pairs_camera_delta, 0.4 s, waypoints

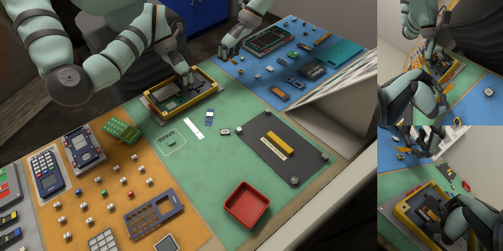R -14 -129 699, 8 59 80, 57 64 -52, 9, tips 14 24 90, 15 54 92, 5 37 62. L 124 -200 685, 9 59 80, 82 -50 28, 1, tips 15 -28 91, 16 -46 92, 5 -36 58. Base. Camera 500, -9 -59 -80

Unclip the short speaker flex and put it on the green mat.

R: position x=+0 y=+1 z=+2 grip=-4 thumb thumb_x=+0 thumb_y=+3 thumb_z=+0 index index_x=+0 index_y=-3 index_z=+0 middle middle_x=+0 middle_y=+0 middle_z=+0 | L: position x=+0 y=+0 z=+0 grip=-1 thumb thumb_x=+1 thumb_y=-5 thumb_z=-3 index index_x=+1 index_y=+5 index_z=-3 middle middle_x=+0 middle_y=+0 middle_z=+0 | base forward=+0 left=+0 turn_left=+0.0
